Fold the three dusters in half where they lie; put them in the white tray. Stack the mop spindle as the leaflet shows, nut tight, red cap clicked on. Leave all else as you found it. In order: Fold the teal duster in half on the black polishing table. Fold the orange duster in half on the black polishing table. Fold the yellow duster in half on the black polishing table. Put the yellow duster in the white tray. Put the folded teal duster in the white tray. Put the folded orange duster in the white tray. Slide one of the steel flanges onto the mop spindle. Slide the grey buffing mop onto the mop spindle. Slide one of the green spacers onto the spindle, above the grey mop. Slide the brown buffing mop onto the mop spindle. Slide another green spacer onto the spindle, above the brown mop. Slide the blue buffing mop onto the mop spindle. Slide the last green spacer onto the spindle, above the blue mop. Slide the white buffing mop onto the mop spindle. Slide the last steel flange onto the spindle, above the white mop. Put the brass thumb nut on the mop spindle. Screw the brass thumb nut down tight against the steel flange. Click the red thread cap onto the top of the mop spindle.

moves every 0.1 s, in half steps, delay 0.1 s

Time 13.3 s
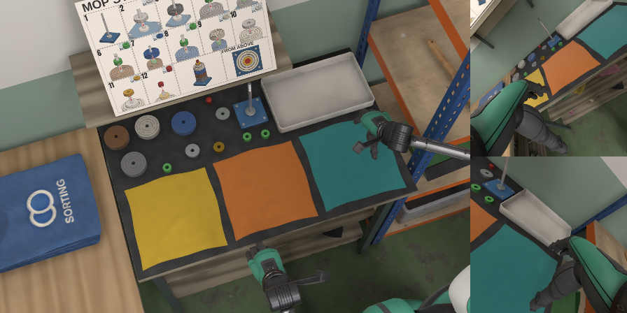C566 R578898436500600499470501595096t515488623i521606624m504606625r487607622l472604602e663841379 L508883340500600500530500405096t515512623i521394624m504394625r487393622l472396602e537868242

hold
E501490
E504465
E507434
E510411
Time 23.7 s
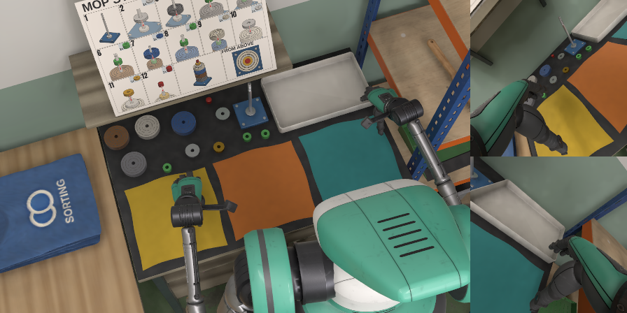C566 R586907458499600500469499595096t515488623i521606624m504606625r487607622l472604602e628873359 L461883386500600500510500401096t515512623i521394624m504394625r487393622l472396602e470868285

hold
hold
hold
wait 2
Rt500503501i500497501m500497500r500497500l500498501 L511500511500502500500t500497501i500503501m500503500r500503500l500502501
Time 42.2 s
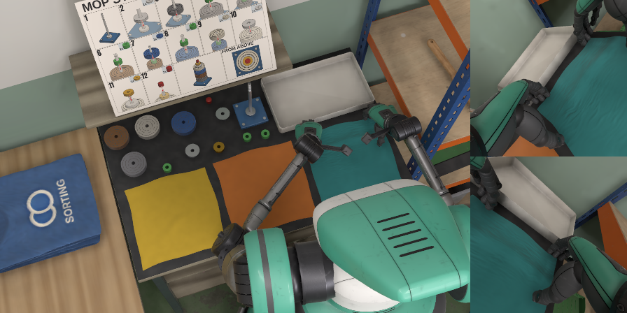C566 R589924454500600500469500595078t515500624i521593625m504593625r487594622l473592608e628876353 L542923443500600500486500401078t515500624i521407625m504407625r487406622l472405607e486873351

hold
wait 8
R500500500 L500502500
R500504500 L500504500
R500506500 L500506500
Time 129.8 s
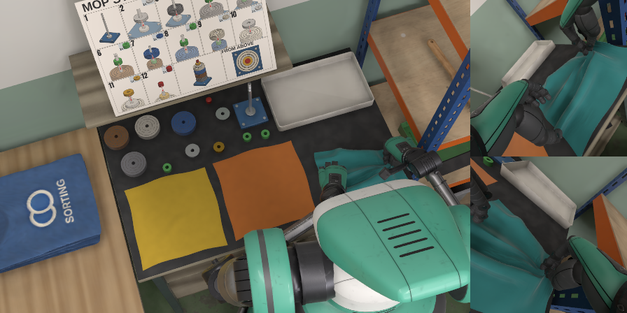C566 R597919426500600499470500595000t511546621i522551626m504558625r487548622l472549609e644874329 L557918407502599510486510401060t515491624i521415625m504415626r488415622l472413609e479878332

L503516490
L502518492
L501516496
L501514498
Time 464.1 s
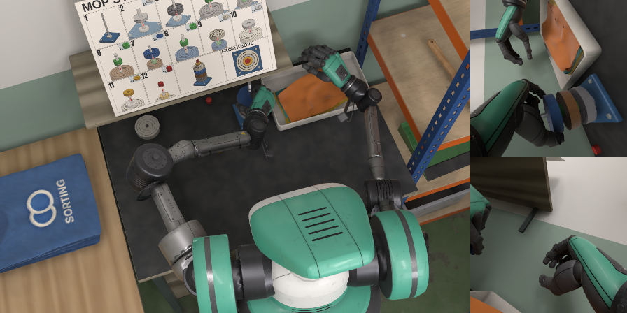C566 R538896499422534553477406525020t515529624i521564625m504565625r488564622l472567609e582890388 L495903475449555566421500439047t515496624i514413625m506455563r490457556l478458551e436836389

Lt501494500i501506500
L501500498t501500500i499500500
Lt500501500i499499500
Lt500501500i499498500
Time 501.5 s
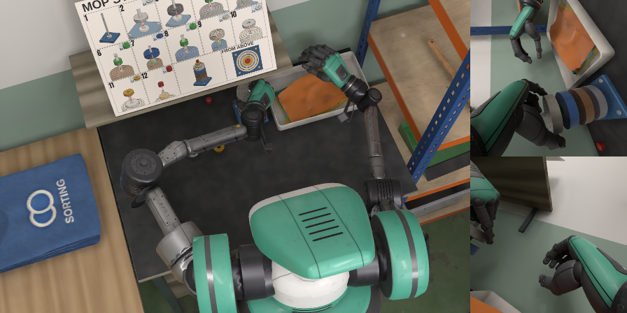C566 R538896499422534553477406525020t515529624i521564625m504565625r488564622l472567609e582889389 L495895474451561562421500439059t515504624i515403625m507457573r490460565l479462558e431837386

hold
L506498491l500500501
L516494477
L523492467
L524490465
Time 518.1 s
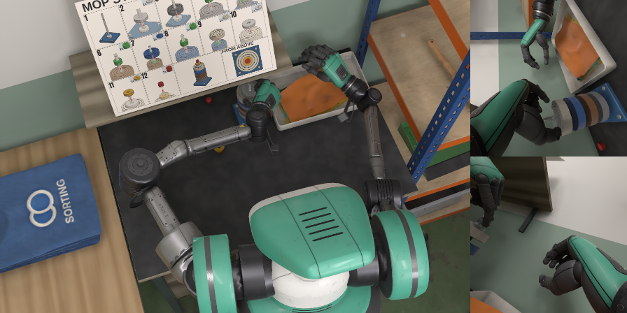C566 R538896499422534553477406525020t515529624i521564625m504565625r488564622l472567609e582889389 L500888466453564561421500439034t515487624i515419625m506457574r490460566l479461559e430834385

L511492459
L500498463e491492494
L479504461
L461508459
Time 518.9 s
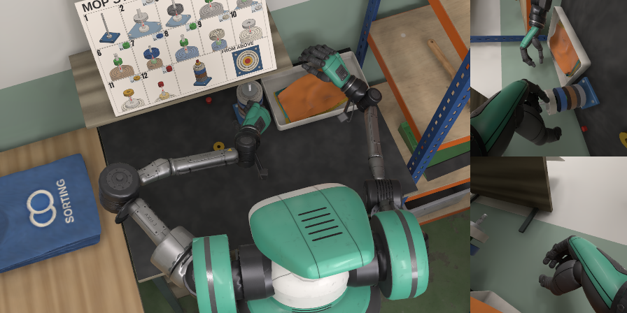C566 R537896499422534553476406525020t515529624i521564625m504565625r488564622l472567609e582890388 L490891450453564560421500439034t515487624i515419625m506457574r490460566l479461559e418836375

L467522483499492502500
L469526484500490500500e489506487
L471530486500488500500
L473530486500488500500
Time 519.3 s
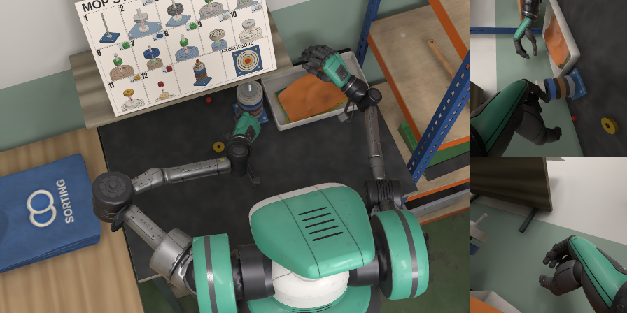C566 R538896499422534553477406525020t515529624i521564625m504565625r488564622l472567609e582889389 L483896446449564557426500433034t515487624i515419625m506457574r490460566l479461559e415837372

L476534488500490500500
L478536488500492500500
L478536490500494500500
L479534492500496500500
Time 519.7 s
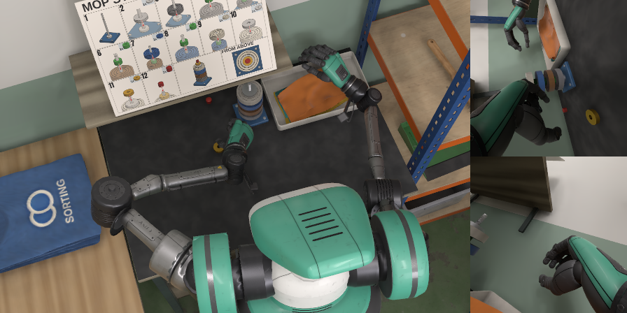C566 R538896499422534553477406525020t515529624i521564625m504565625r488564622l472567609e582889389 L478904444446564554430500429034t515487624i515419625m506457574r490460566l479461559e413842370

L484536492
L486538492
L487540494
L489538495e502510501
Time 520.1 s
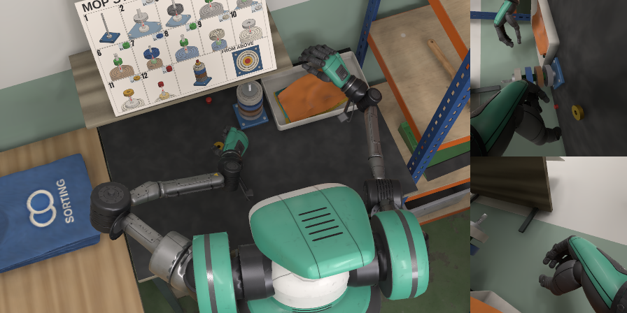C566 R538896499422534553476406525020t515529624i521564625m504565625r488564622l472567609e582889389 L475912442445564553430500428034t515487624i515419625m506457574r490460566l479461559e412846368

L491536495
L492530498
L497516497
L499504498
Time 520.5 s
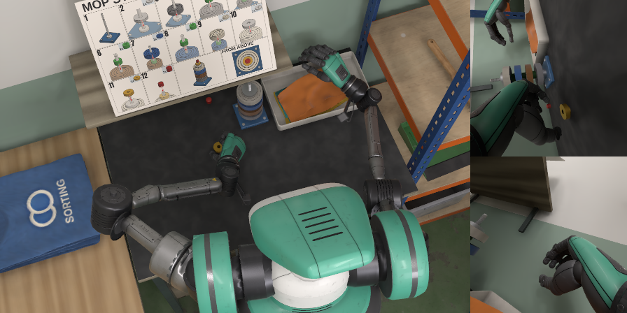C566 R538896499422534553476406525020t515529624i521564625m504565625r488564622l472567609e582890388 L473918442445564553430500428034t515487624i515419625m506457574r490460566l479461559e413847368

hold
hold
L499504502
L497508505
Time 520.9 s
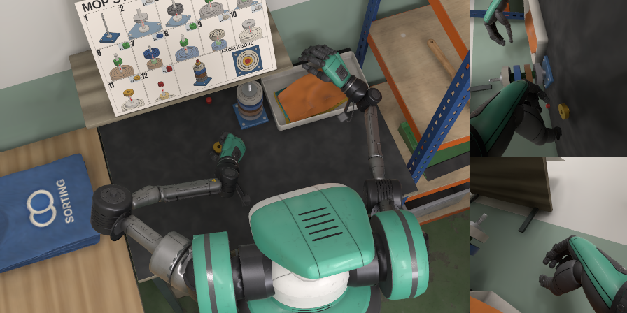C566 R538896499422534553477406525020t515529624i521564625m504565625r488564622l472567609e582889388 L473919442445564553430500428034t515487624i515419625m506457574r490460566l479461559e413848368

L496512507
L494512507
L497514505
L497516503
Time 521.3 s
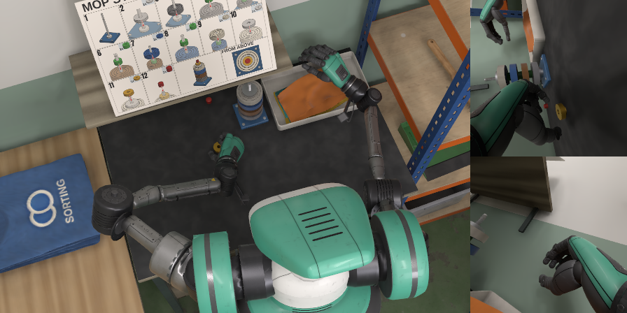C566 R538896499422534553476406525020t515529624i521564625m504565625r488564622l472567609e582889389 L472921443445564553430500428034t515487624i515419625m506457574r490460566l479461559e413849368

L499516504499500502500
L499516502
L499514502
L498512499
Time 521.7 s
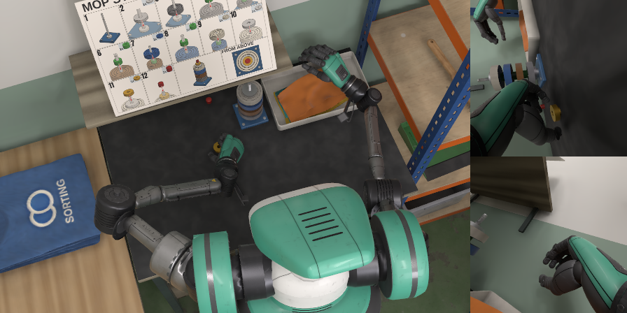C566 R538896499422534553477406525020t515529624i521564625m504565625r488564622l472567609e582890388 L471925444445564553430499428034t515487624i515419625m506457574r490460566l479461559e414851369

hold
L500502500
L500500500
hold
Lt500497500i500503500
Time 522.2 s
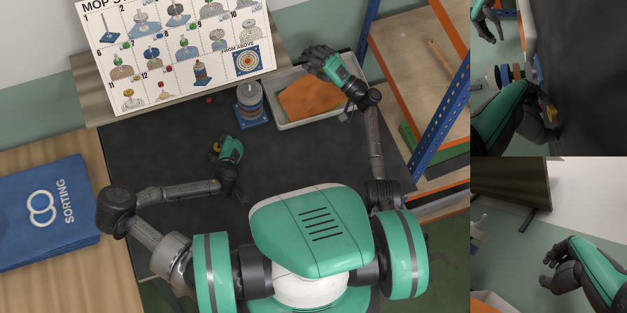C566 R538896499422534553477406525020t515529624i521564625m504565625r488564622l472567609e582889389 L471926444445564553430499428034t515487624i515419625m506457574r490460566l479461559e414851369

Lt500492500i500509500
Lt500488500i500512500
Lt500489500i500512500
Lt501500500i500501500
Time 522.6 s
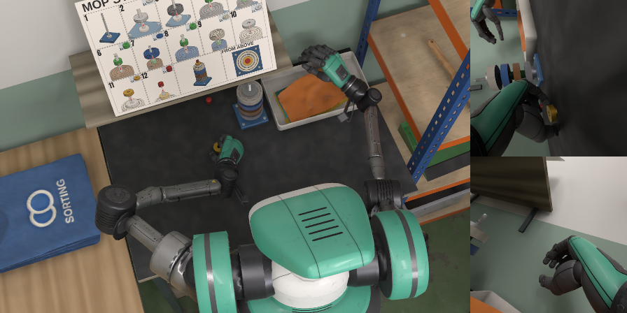C566 R538896499422534553477406525020t515529624i521564625m504565625r488564622l472567609e582889389 L471926444445564553430499428018t515476624i515430625m506457574r490460566l479461559e414851369

Lt501496499i501506499m500500499r500500499l500500499
Lt501488497i502513497m500500497r500500497l500500497
Lt501480495i503520494l501500497
Lm500500497r500500497
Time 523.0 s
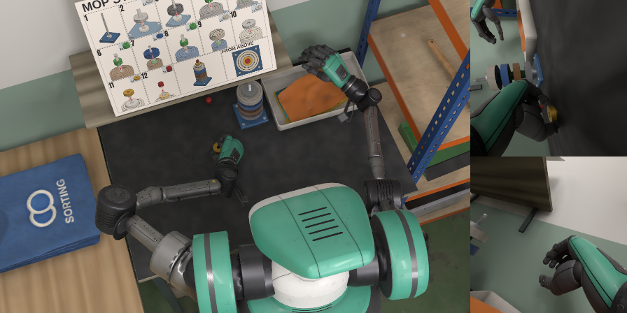C566 R538896499422534553477406525020t515529624i521564625m504565625r488564622l472567609e582889389 L471926444445564553430499428015t515475624i515434625m506457572r490460563l479461557e414851369

Lt502481495m500500497r500500497l501499498
Lm500500497l500500498
Lm500500497r500500497l500500498
Lm500500497l500500498
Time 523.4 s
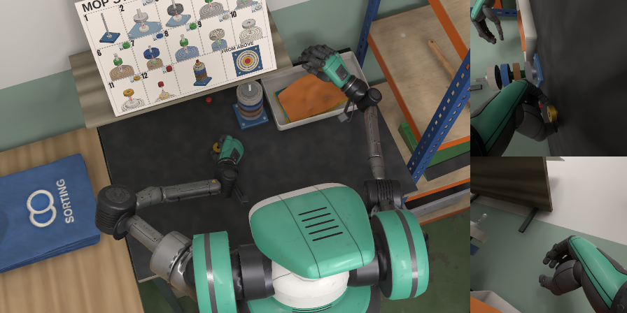C566 R538896499422534553477406525020t515529624i521564625m504565625r488564622l472567609e582889389 L471926444445564553430499428014t515475624i516434625m507456568r491460560l479460554e414851369

Lm500500497r500499497l500499498
hold
Lm500500497l500499498
Lm500499498r499499499
hold
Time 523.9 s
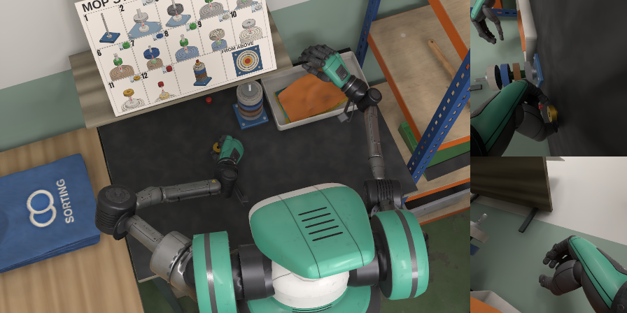C566 R538896499422534553477406525020t515529624i521564625m504565625r488564622l472567609e582889389 L471926444445564553430499428015t515475624i516434625m507456564r491459557l479459552e414851369

hold
L501484498m500499499r500499499l500499500
L501468498
L501458498e493476496
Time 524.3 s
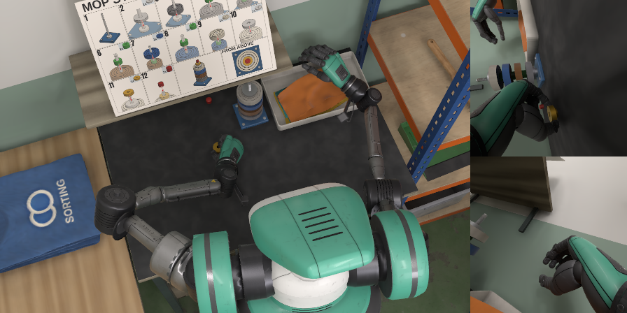C566 R538896499422534553477406525020t515529624i521564625m504565625r488564622l472567609e582889389 L471923444445564553430500428015t515475624i516434625m507455563r490458556l478458551e413850369

L502456499
L504452499
L508452502
L513450507500502500500
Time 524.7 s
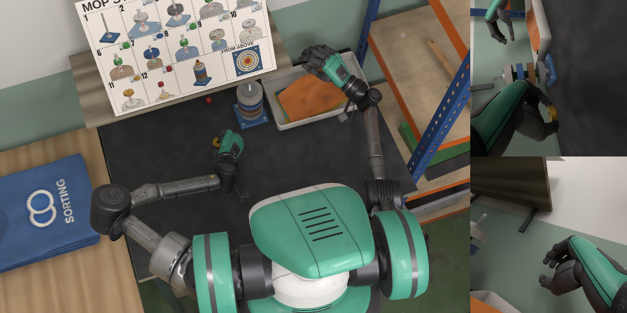C566 R538896499422534553477406525020t515529624i521564625m504565625r488564622l472567609e582889389 L472913444445564553430499428015t515475624i516434625m507455562r490458556l478458551e412845368

L518450511500504500500
L520448511500506500500e504472507
L524448512500506500500
L523446514500504500500
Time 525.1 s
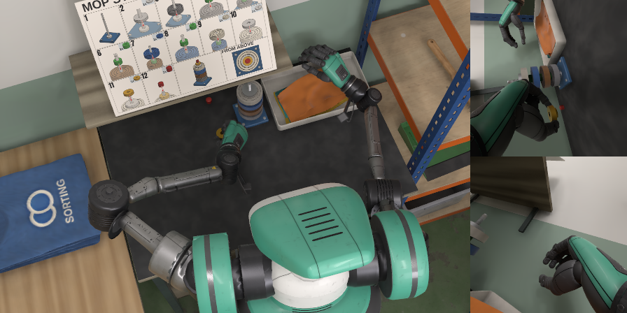C566 R538896499422534553476406525020t515529624i521564625m504565625r488564622l472567609e582889389 L476902446447564555428499431015t515475624i516434625m507455562r490458556l478458551e413840369

L521444516500504500500
L518440517500504500500
L516440519500504500500
L517438523500504500500e508468508
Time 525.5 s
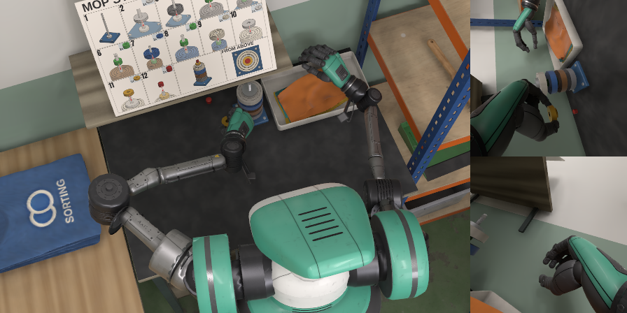C566 R538896499422534553477406525020t515529624i521564625m504565625r488564622l472567609e582889389 L480890450448564556426499433015t515475624i516434625m507455562r490458556l478458551e414835371

L516442527500504500500e513468512
L517452529e515474514
L521464530501504498500e520482518
L526472536
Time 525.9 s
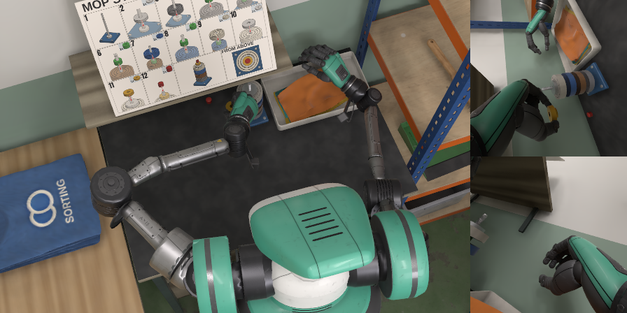C566 R538896499423534553476406525020t515529624i521564625m504565625r488564622l472567609e582889389 L484880456450565558424499435015t515475624i516434625m507455562r490458556l478458551e417829374

L531480539
L535488540500502500500
L535492540
L529496541
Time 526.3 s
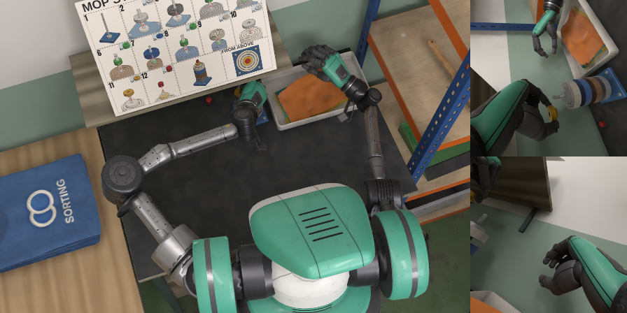C566 R538896499423534553477406525020t515529624i521564625m504565625r488564622l472567609e582889389 L491877465450565558424499436015t515475624i516434625m507455562r490458556l478458551e424828380

L521500539
L515504535t503481494i502517495r500499499
L513504530
L507502519
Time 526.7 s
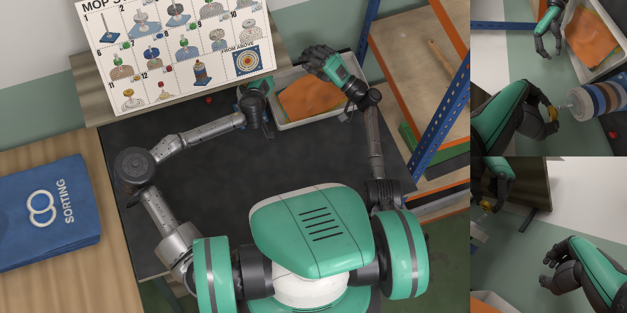C566 R538896499423534553476406525020t515529624i521564625m504565625r488564622l472567609e582889389 L495878473450565558424499435015t517474624i515433625m507455562r490457556l478458551e430829385

L502500507
hold
hold
L501500498501500502500t500482495
L503502497500500506500
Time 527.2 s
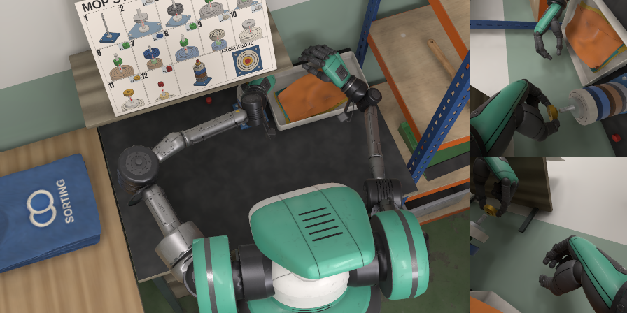C566 R538896499422534553476406525020t515529624i521564625m504565625r488564622l472567609e582889389 L495878474450564558424500436015t517474624i515433625m507455562r490457556l478458551e431829385

L503502497498500506500
L501502496498500506500
hold
hold
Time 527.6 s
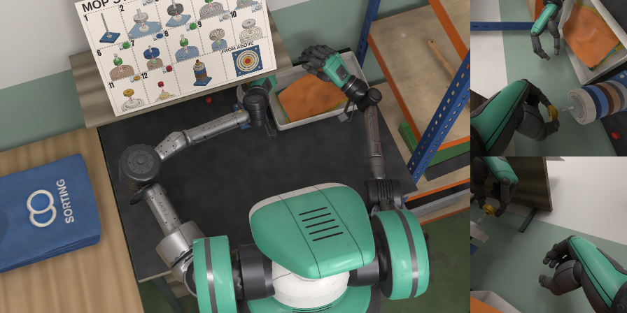C566 R538896499422534553477406525020t515529624i521564625m504565625r488564622l472567609e582889389 L496879474448562558424496436015t517474624i515433625m507455562r490457556l478458551e432829386

hold
L502500501e504492501
L502502501
L502504501
L500508500
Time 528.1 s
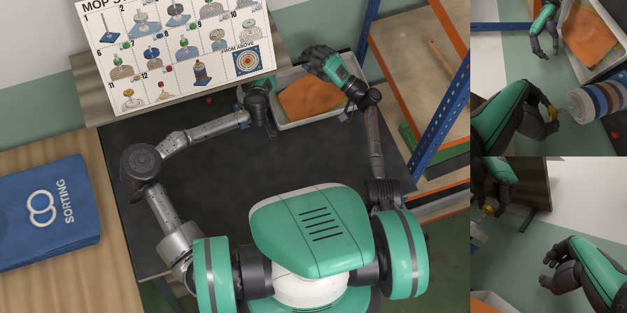C566 R538896499422534553477406525020t515529624i521564625m504565625r488564622l472567609e582889389 L496879474448562558424496436015t517474624i515433625m507455562r490457556l478458551e433828386

L498508499
L499506498t499482495i503519494
L501506498
L500504500
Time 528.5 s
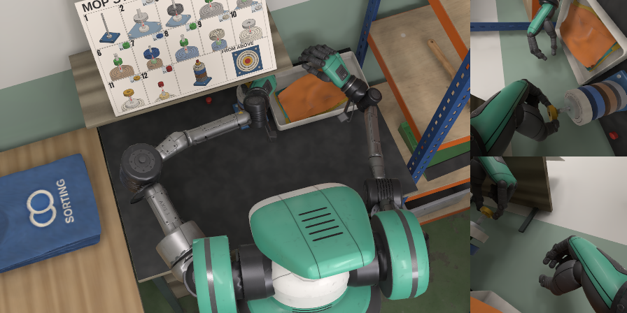C566 R538896499422534553476406525020t515529624i521564625m504565625r488564622l472567609e582889389 L496881474448562558424496436015t515474624i515433625m507455562r490457556l478458551e433829386

L500506500
L500506500
L500506500
L501506498
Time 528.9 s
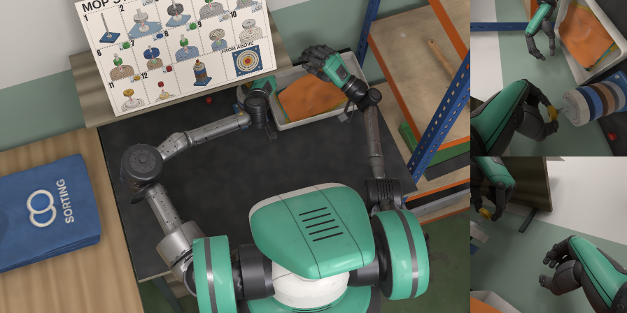C566 R538896499422534553477406525020t515529624i521564625m504565625r488564622l472567609e582889389 L496882474448562558424496436015t515474624i515433625m507455562r490457556l478458551e433830386

L501506498
L500506500
L500506500
L500506500
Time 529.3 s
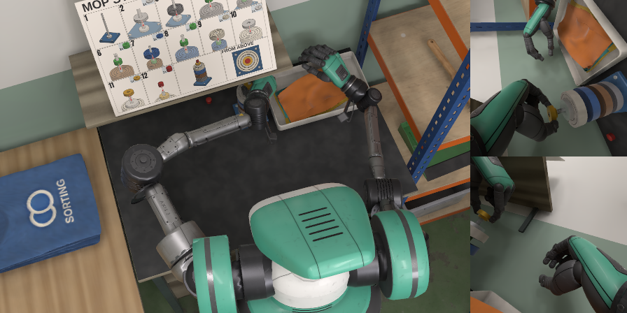C566 R538896499422534553477406525020t515529624i521564625m504565625r488564622l472567609e582889389 L496884474448562558424496436015t514474624i515433625m507455562r490457556l478458551e433831387

L501504498
hold
Lt502482495
hold
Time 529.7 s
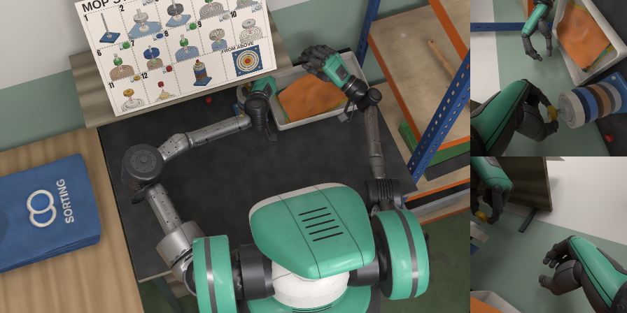C566 R538896499422534553477406525020t515529624i521564625m504565625r488564622l472567609e582889389 L496885474448562558424496436015t514474624i515433625m507455562r490457556l478458551e433831387

hold
L500500500
L500502500
L500506500
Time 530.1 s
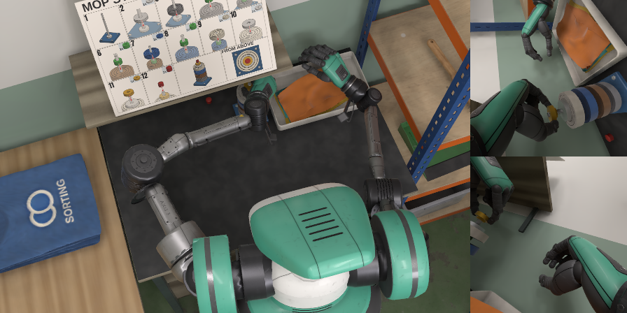C566 R538896499422534553477406525020t515529624i521564625m504565625r488564622l472567609e582889389 L496885474448562558424496436015t515474624i515434625m507455562r490457556l478458551e433831387

L500506500
L500506500
L501504498
L501506498
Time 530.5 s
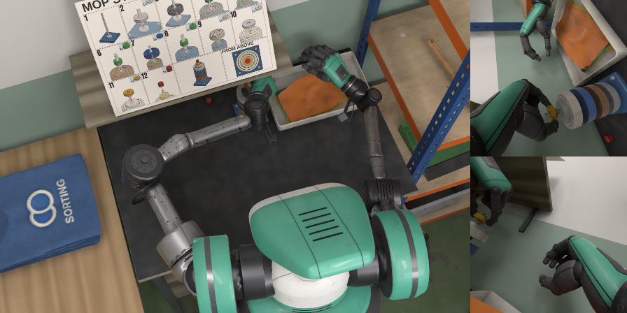C566 R538896499422534553477406525020t515529624i521564625m504565625r488564622l472567609e582889389 L496886474448562558424496436015t515474624i515434625m507455562r490457556l478458551e433832387

L500506500
L500506500
L500498500
hold
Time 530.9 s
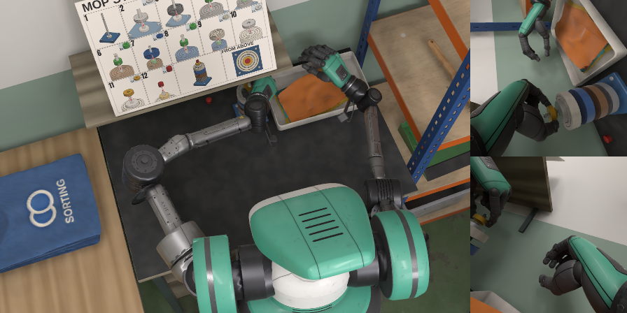C566 R538896499422534553477406525020t515529624i521564625m504565625r488564622l472567609e582889389 L496887474448562559423496436015t515475624i515434625m507455562r490457556l478458551e433832387

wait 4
Lt501488497i502511497
Lt500498500i500502500
Lt500501500i500499500
Lt500501500i500499500
L498500499t500501500i500498500
Lt500502500i500498500
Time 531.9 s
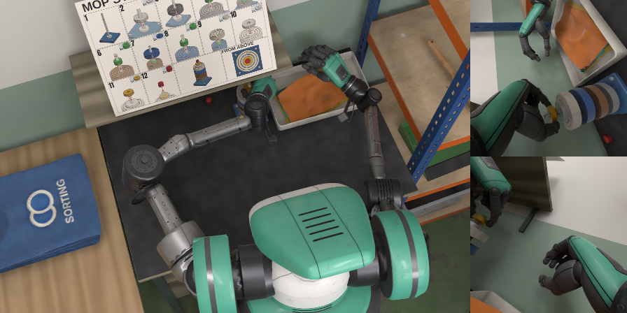C566 R538896499422534553477406525020t515529624i521564625m504565625r488564622l472567609e582889389 L496886474448562558423496436019t516477624i515431625m507455562r490457556l478458551e433832387

Lt500507500i500492500m500501503r500502502l500501502
Lt499508500i500491500m500502507r500501504l500501503
Lm500502507r500503505l501502505
Li500496500m500501507r500501506l500501503
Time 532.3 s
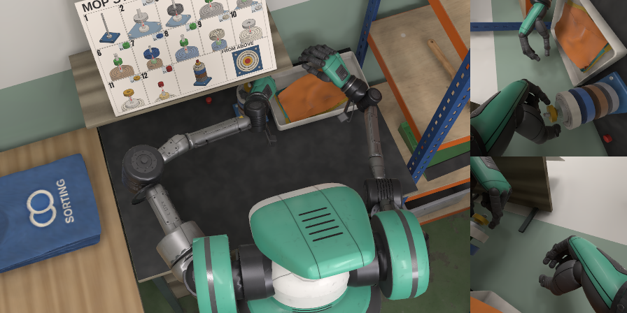C566 R538896499422534553477406525020t515529624i521564625m504565625r488564622l472567609e582889389 L496886474448562558424496436030t515484624i515423625m507457569r490459560l478459554e433832387

Lm500500505l501502503
Lr500499503l501501503
Lr500500502
Lm500500501r500500502l500500502
hold
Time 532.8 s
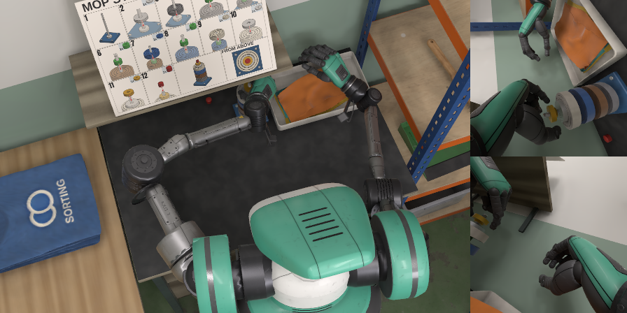C566 R538896499422534553477406525020t515529624i521564625m504565625r488564622l472567609e582889389 L496886474448562558424496436031t515485624i515421625m507457574r490459566l479461559e433832387

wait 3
L500500500500498500500
L500500500499492496500
L502498501500488492500
L502498501501484490500
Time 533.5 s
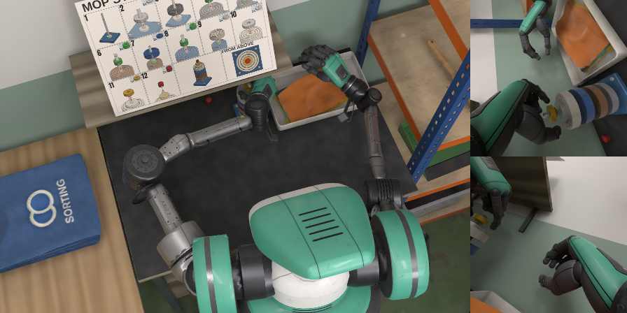C566 R538896499422534553477406525020t515529624i521564625m504565625r488564622l472567609e582889389 L496887474447564556427498432031t515485624i515421625m507457574r490459566l479461559e434833387

L499496502501482490500
L499496502499482489500
L499498502499480487500
L500498500500480485500
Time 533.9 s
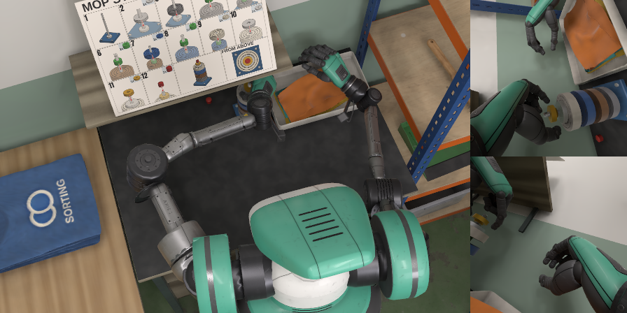C566 R538896499422534553477406525020t515529624i521564625m504565625r488564622l472567609e582889389 L495886474445569548437504423031t515485624i515421625m507457574r490459566l479461559e436834389

L500496500500478485500
L499496502500478485500
L499496502500476484500
L499498502499476481500
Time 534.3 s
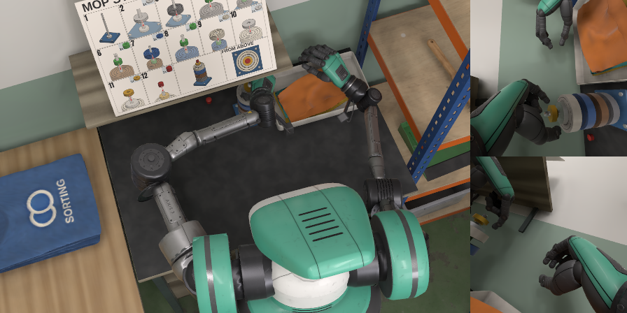C566 R538896499422534553477406525020t515529624i521564625m504565625r488564622l472567609e582889389 L495886474447575539451510413031t515485624i515421625m507457574r490459566l479461559e438836390

L499496502499476481500e509502505
L498496501501478482500
L498496501503478480500
L498498501504478478500
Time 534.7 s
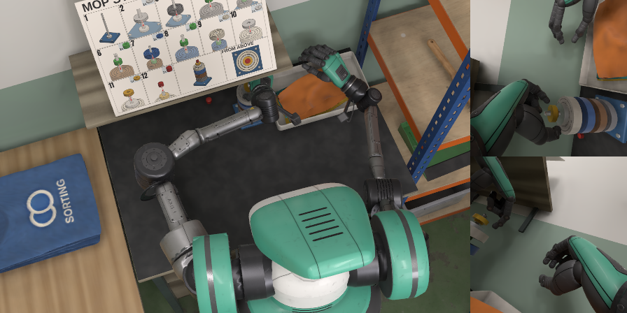C566 R538896499422534553477406525020t515529624i521564625m504565625r488564622l472567609e582889389 L495886474452582531469517407031t515485624i515421625m507457574r490459566l479461559e439838390

L498498501504478478500
L498498501504478478500
L496498501504478478500
L498498499506480479500
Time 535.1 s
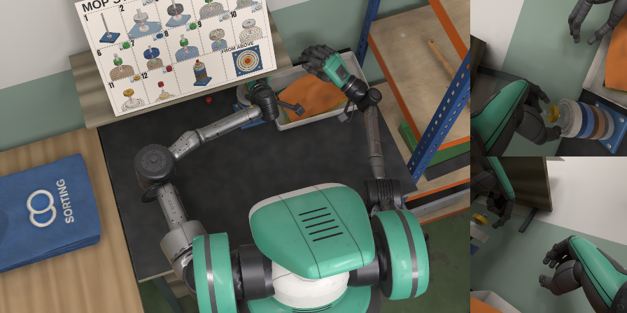C566 R538896499422534553477406525020t515529624i521564625m504565625r488564622l472567609e582889389 L495886474462589526488523404031t515485624i515421625m507457574r490459566l479461559e439840390

L496498499506480479500
L496498499504480478500e495504497
L496498501504480478500
L498498501503482480500
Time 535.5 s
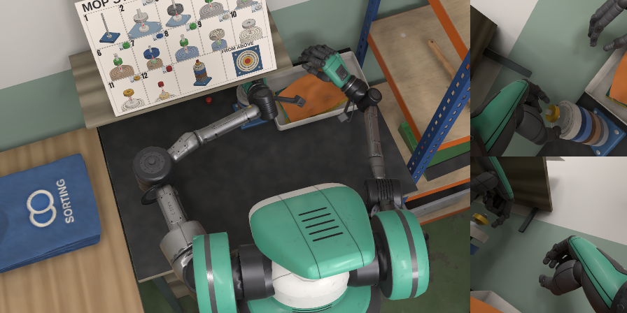C566 R538896499423534553476406525020t515529624i521564625m504565625r488564622l472567609e582889389 L495885474473593525506528404031t515485624i515421625m507457574r490459566l479461559e438842390

L498500499503484482500
L498500499503484482500
L498500499502484484500
L496500499502486484500
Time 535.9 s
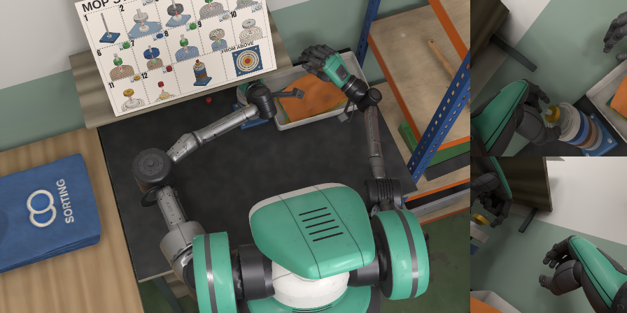C566 R538896499422534553477406525020t515529624i521564625m504565625r488564622l472567609e582889389 L495886474483595524521528406031t515485624i515421625m507457574r490459566l479461559e438844390

L498500499502486486500
L498500499501488488500
L498500499501492490500
L499500498500496494500
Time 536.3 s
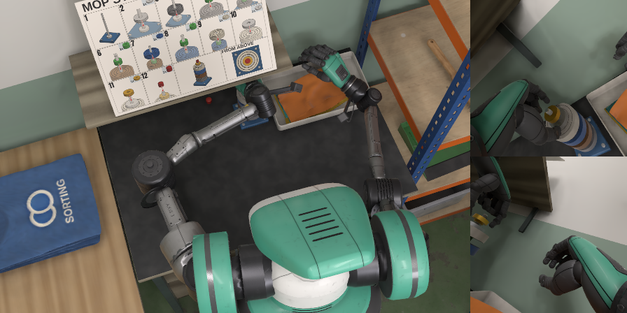C566 R538896499422534553477406525020t515529624i521564625m504565625r488564622l472567609e582889389 L495886474490597524532526409031t515485624i515421625m507457574r490459566l479461559e438846389

hold
hold
Lt500498500i500502500
Lt500495500i500505500
hold
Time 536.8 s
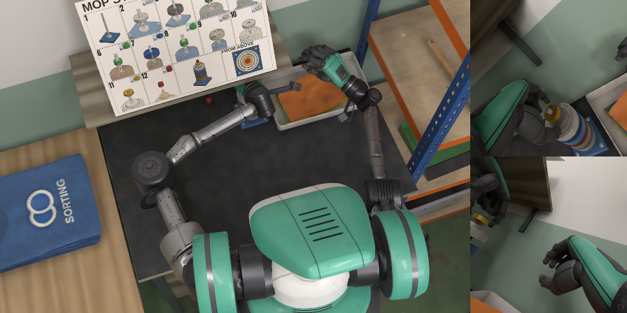C566 R538896499422534553477406525020t515529624i521564625m504565625r488564622l472567609e582889389 L495886474491597524532526409028t515484624i515423625m507457574r490459566l479461559e437846389

Lt500496500i500505500
Lt500496500i500504500
Li500504500
Lt500496500i500504500
